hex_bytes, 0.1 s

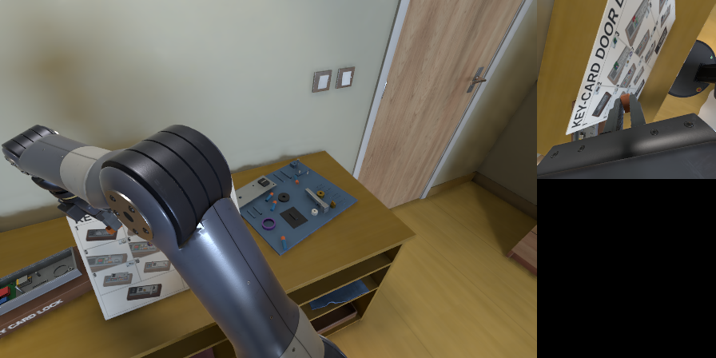R -362 455 391, 9 98 15, 89 -1 -46, 14. Base. Camera 734, 0 64 77, 100 0 0

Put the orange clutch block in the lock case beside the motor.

800800800800800800FFF83694D800
